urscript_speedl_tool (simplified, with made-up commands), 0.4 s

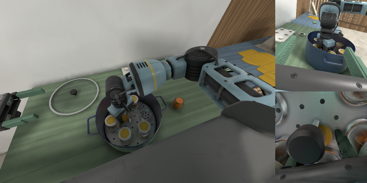R -63 479 217, 10 99 -8, -65 0 -76, 53. L -337 279 173, 93 0 35, 35 1 -93, 95. Base. Camera 503, 0 78 62, 100 0 0

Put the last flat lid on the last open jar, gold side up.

right: speedl(in_tool([0.000, -0.001, 0.001, -0.01, -0.01, 0.00]), a=5)
right: rq_move(163)
left: speedl(in_tool([0.000, 0.000, 0.000, 0.00, 0.00, 0.00]), a=5)
left: rq_move(35)
set_base([0.000, 0.000, 0.000])
